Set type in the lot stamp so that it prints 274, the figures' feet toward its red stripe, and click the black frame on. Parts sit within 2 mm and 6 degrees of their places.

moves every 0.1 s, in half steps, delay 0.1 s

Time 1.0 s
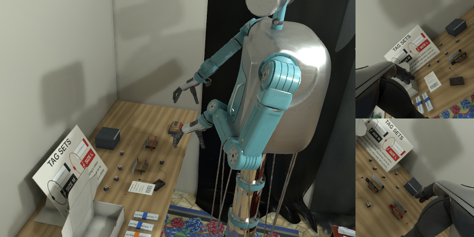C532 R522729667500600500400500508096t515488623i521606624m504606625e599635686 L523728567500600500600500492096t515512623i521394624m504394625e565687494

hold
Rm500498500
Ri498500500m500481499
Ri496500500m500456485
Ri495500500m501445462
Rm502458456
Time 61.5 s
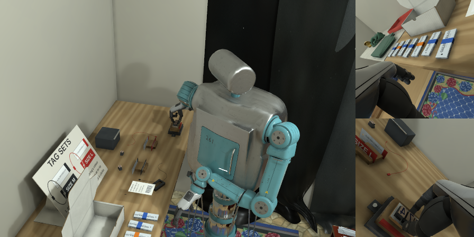C532 R510799730503600500402503520009t515528624i516559625m507544567e556741662 L520806537500600500568500574096t515512623i521394624m504394625e600764517

R501474498498498499500t500487500i499523500
R496454480500484500500t500484500i500522500
R491440449499462502500t500482500i500517500m500500505
R485450415499446502500t500482500i500515500m500500505
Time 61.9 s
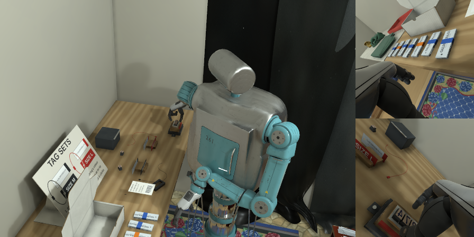C532 R510794728503600500401503516032t515515625i515580625m507544568e558740661 L520806537500600500568500574096t515512623i521394624m504394625e600764517

R481470391500438500500t500489500i500509500m500500505
R479490377498434499500e522512464
R476498373497434501500
R476500373497434501500
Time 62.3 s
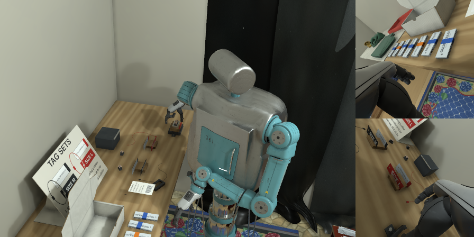C532 R507787707503600502403503474055t515499625i515594625m507544574e564739656 L520806537500600500568500574096t515512623i521394624m504394625e600764517

R476500373497432501500e518498480
R476502373497432501500e527476500
R478502374497432501500e525462517
R479500372496434500500e519452534
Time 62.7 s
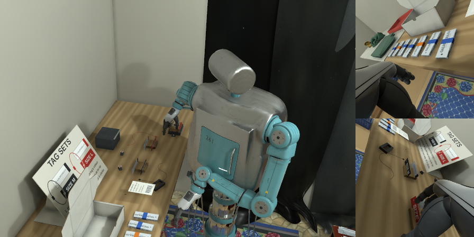C532 R502787681501600503427503432055t515499625i515594625m507544574e568739652 L520806537500600500568500574096t515512623i521394624m504394625e600764517

R477500372496434500500e503444555
R476500373497434501500e483442572
R479500372497434501500e458454578
R480500371496432500500e437506552
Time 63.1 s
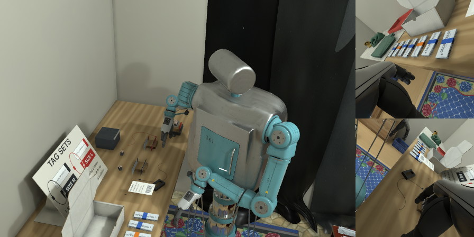C532 R497787654500600503466503406055t515499625i515594625m507544574e569728662 L520806537500600500568500574096t515512623i521394624m504394625e600763517

R479500372496432500500e418544532
R476500373498434499500e397558526
R475500375498434499500e374558522
R475506375498434499500
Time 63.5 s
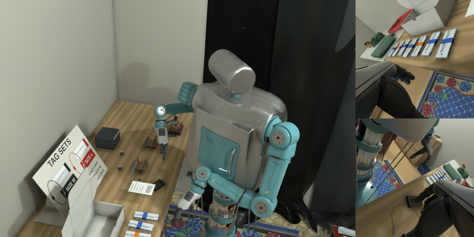C532 R493787627500600501514501401055t515499625i515594625m507544574e553733671 L520806537500600500568500574096t515512623i521394624m504394625e600764517

R477516376498436499500e339554494
R481538396498438499500
R485566424498440499500
R491572454498454499500
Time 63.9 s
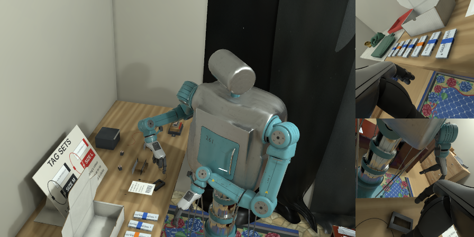C532 R489791602500600501558501419055t515499625i515594625m507544574e521744669 L520806537500600500568500574096t515512623i521394624m504394625e600764517

R499558479497472501500
R500536496497486501500
hold
hold
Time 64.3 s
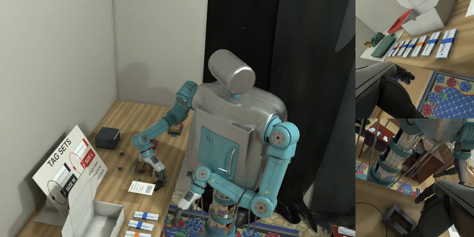C532 R488803596500600500576500435055t515499625i515594625m507544574e510748664 L520806537500600500568500574096t515512623i521394624m504394625e600764517

hold
R501502498t500499500i500499500
R503514499t500505500i500494500
R503526499t500511500i500488500
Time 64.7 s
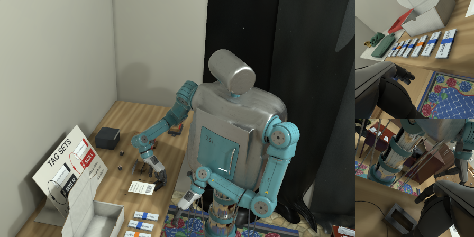C532 R488804596500600500576500435055t515499625i515593625m507544574e510749663 L520806537500600500568500574096t515512623i521394624m504394625e600764517

R500532500i500488500
R500528500t500510500i500488500
R500520500t500509500i500488500
R500510500t500509500i500488500
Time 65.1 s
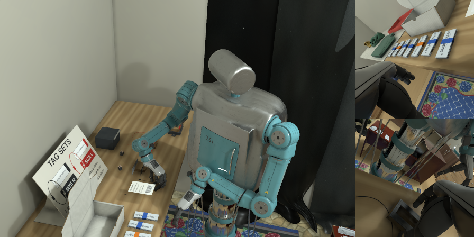C532 R488810596500600500576500435036t515511625i515578625m507544574e511750662 L520806537500600500568500574096t515512623i521394624m504394625e600764517

R500504500t500509500i500495500
R500502500t500509500i500496500
Rt501502499i501494499m500500499
R500498500t501507498i501487497m500500497
R500490500t501512497i502482495e505502498
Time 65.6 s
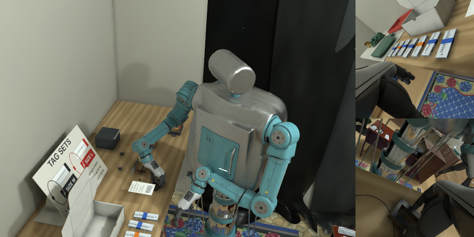C532 R488811596500600500576500435026t515518625i515572626m507544574e511750662 L520806537500600500568500574096t515512623i521394624m504394625e600764517

R500478500i502485496m500500497
R500458500500504500500t501517497i502484496m500500497
R500440504500512500500m500500497
R502422519500530500500m500500497
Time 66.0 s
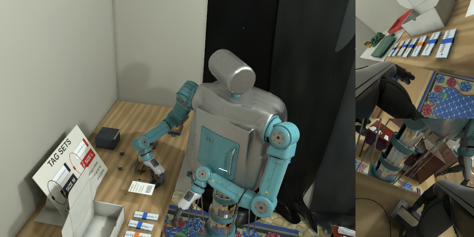C532 R488806596500600500576500434026t515516624i515569625m507544570e512749663 L520806537500600500568500574096t515512623i521394624m504394625e600764517

R508414539501546498500e567470541
R516428570501558498500m500500497e610458544
R520452598500564500500e642444537
R522478617500566500500m500500497
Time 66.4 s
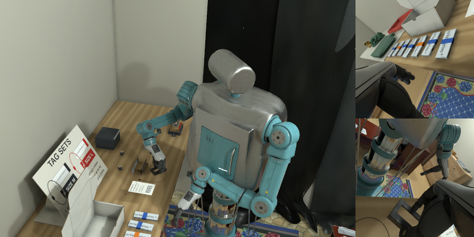C532 R489790604500600500553500415025t515516624i515569625m507544567e525743671 L520806537500600500568500574096t515512623i521394624m504394625e600763517

R523494624500564500500
R522500626502564501500m500501498
R522500626502566501500
R522502626503566499500e587442475
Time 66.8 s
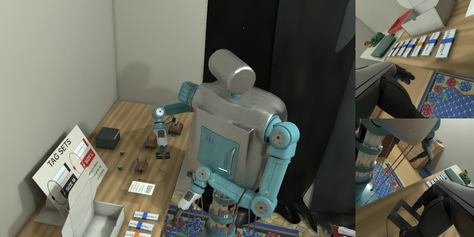C532 R494787629500600499508499400026t515516624i515569625m507544564e555729672 L520806537500600500568500574096t515512623i521394624m504394625e600764517

R523502624503564499500e567450476
R523500624502564501500e552470470
R523500624502564501500e542486467
R523500624500564500500
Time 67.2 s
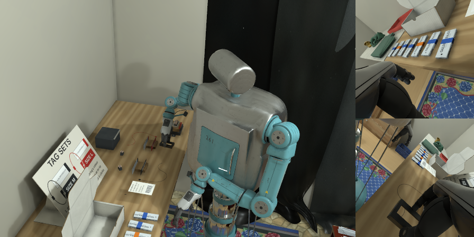C532 R498787652500600500467500406026t515516624i515569625m507545563e570720666 L520806537500600500568500574096t515512623i521394624m504394625e600764517

R523502624500564500500
R524502622503564499500
R522500621503564499500
R522500621502566501500
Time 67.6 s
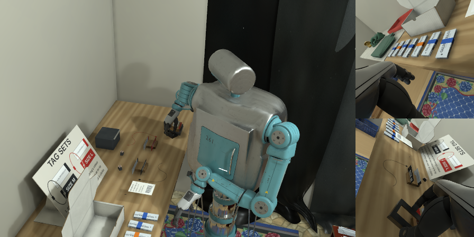C532 R503787682500600500424500435026t515516624i515569625m507545563e575718663 L520806537500600500568500574096t515512623i521394624m504394625e600764517

R521500623502566501500
R521502623501564498500
R520504620501562498500
R519514613503560499500
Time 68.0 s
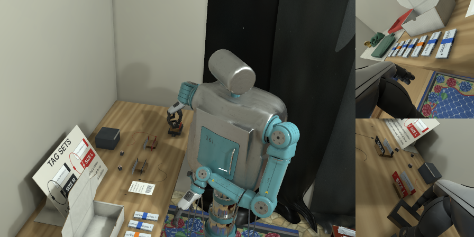C532 R507787708500600499402500478026t515516624i515569625m507545563e573719664 L520806537500600500568500574096t515512623i521394624m504394625e600764517

R515524598503556499500
R509534564503540499500
R502536528503522499500
R497524505
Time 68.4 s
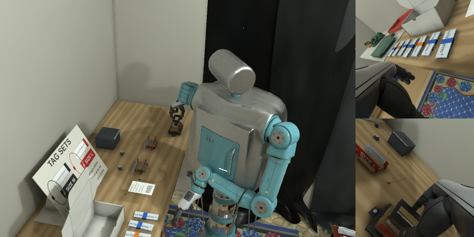C532 R511790727500600499401500514026t515516624i515569625m507545563e568721668 L520806537500600500568500574096t515512623i521394624m504394625e600764517

hold
R500502500500500500500t500517497i503484496m500500499
hold
hold
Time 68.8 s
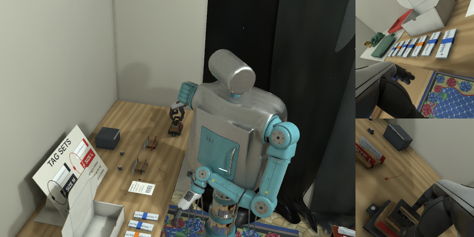C532 R511794729500600500402500520026t515516624i515569625m507545563e567723668 L520806537500600500568500574096t515512623i521394624m504394625e600764517

R496512500
R493522501
R493522501
R497516501
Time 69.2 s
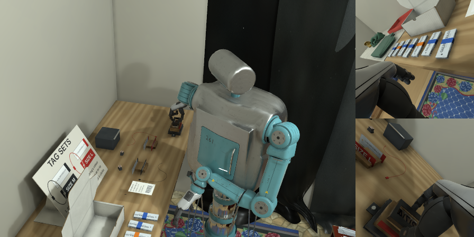C532 R510796729500600500402500520026t514517624i516569625m507545563e565724668 L520806537500600500568500574096t515512623i521394624m504394625e600764517

R500514500502498501500
R500512500
R500512500500500500500
R500512500
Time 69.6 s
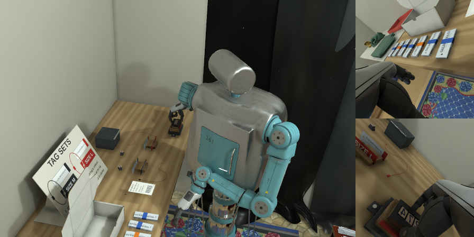C532 R510799729500600501402500519026t514517624i515569625m507545563e564726668 L520806537500600500568500574096t515512623i521394624m504394625e600764517

hold
Rt502516498
hold
hold
R500504500500504500500t502527494i503475492m500500501e502496501
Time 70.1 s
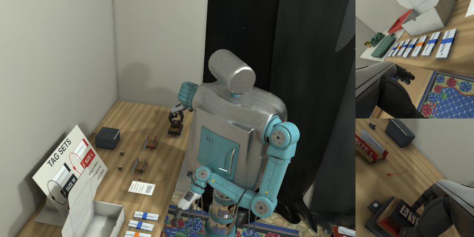C532 R510800729500600501402500519026t514516624i515569625m507545563e563727668 L520806537500600500568500574096t515512623i521394624m504394625e600764517

R498506499500506500500t504538488i505465485e504492502
R500510500t504539487i506464484
R500514500500502500500t505540487i506463484
R498520499m500500499
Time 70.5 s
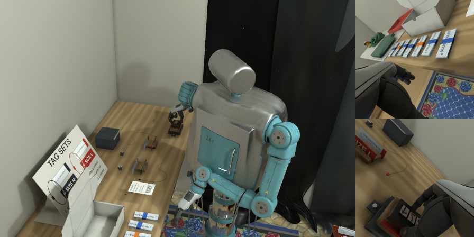C532 R510801730500600501402500522025t514517624i516568625m507545563e564725669 L520806537500600500568500574096t515512623i521394624m504394625e600763517

R498524499
R500528500
R500530500
R499530497
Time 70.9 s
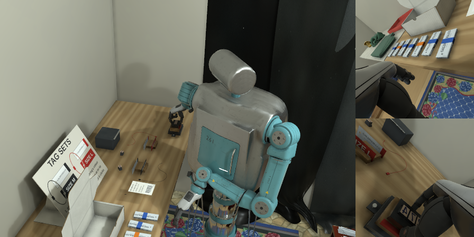C532 R510801730500600501403499523025t514517624i516568625m507545562e563726669 L520806537500600500568500574096t515512623i521394624m504394625e600763517

hold
R499520497
R499510497
R499502497
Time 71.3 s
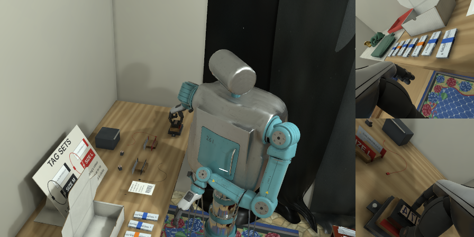C532 R510801730500600501403500523025t514517624i516568625m507545562e563726669 L520806537500600500568500574096t515512623i521394624m504394625e600763517

R501496498500500500500e507488503
R501496498
R500496500
hold
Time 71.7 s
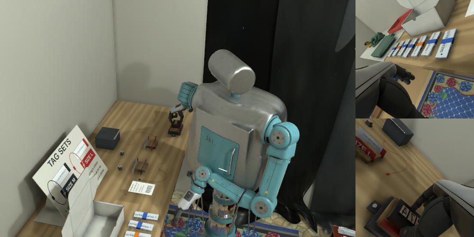C532 R510801729500600501403500523025t514517624i516568625m507545562e564724669 L520806537500600500568500574096t515512623i521394624m504394625e600764517

hold
R500496500
R500494500
R500494500
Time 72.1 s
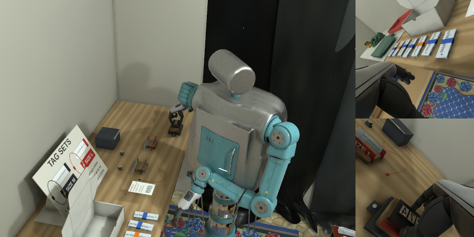C532 R510800729500600501403500523025t514517624i516568625m507545562e565724669 L520806537500600500568500574096t515512623i521394624m504394625e600764517

hold
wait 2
R500502500t502521496i502480494
R500504500t499500500i500499500
Rt500499500i500501500
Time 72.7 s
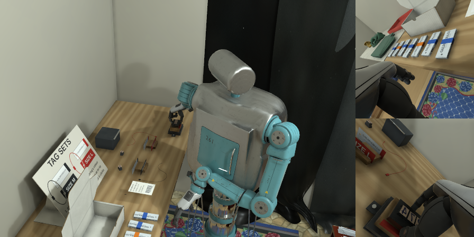C532 R510800730500600501403500523025t514517624i516568625m507545562e565724669 L520806537500600500568500574096t515512623i521394624m504394625e600764517

R500500500t500499500i500501500
R500500500t500499500i500502500
Rt500498500i500502500
Rt501494500i500510500m500499504
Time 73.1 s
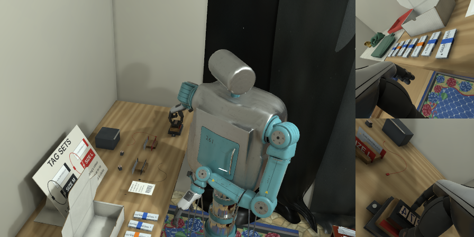C532 R510800730500600501403500523029t514514624i516571626m507545562e564724669 L520806537500600500568500574096t515512623i521394624m504394625e600764517

R500496500t501491500i500514500m500498507
R500484500t501490500i499516500m500498508e506482505
R501470498t500495500m499500506e514466509
R503442499m499501505e524462500
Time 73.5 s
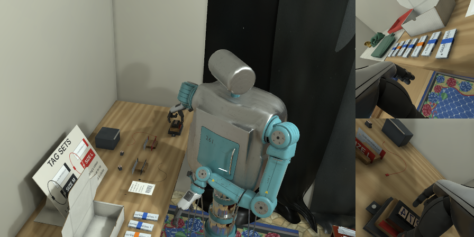C532 R510799730500600501403500523044t515505625i516584626m507543569e565723669 L520806537500600500568500574096t515512623i521394624m504394625e600764517

R504418500e527478491
R510406498m500500502e530488479
R520412496e527496475
R527442495t501501500e520504476
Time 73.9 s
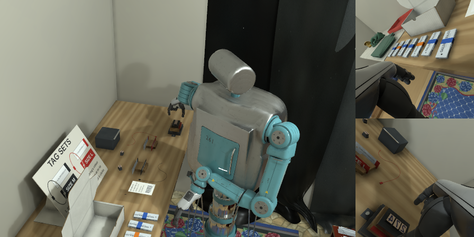C532 R511784729500600501403500523048t515504624i515589626m506544574e571717668 L520806537500600500568500574096t515512623i521394624m504394625e600764517

R528476493e512514479
R518496495
hold
hold
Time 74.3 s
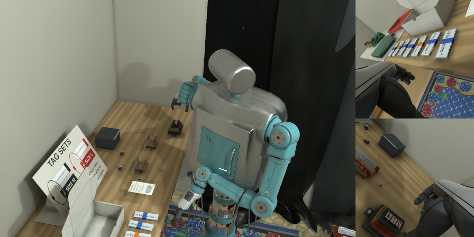C532 R516776728500600501403500523047t515504624i515589626m506544574e574719664 L520806537500600500568500574096t515512623i521394624m504394625e600764517

hold
hold
hold
hold
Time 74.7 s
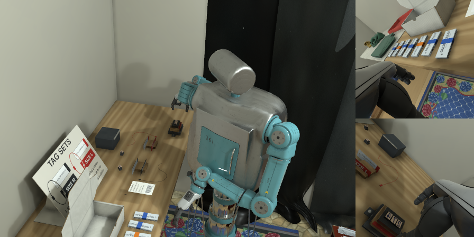C532 R516776728500600501403500523047t515504624i515589626m506544574e574719664 L520806537500600500568500574096t515512623i521394624m504394625e600764517

hold
hold
hold
hold
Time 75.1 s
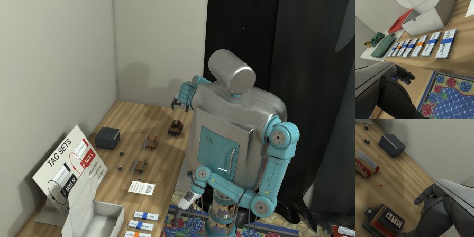C532 R516776728500600501403500523047t515504624i515589626m506544574e574719664 L520806537500600500568500574096t515512623i521394624m504394625e600764517

done
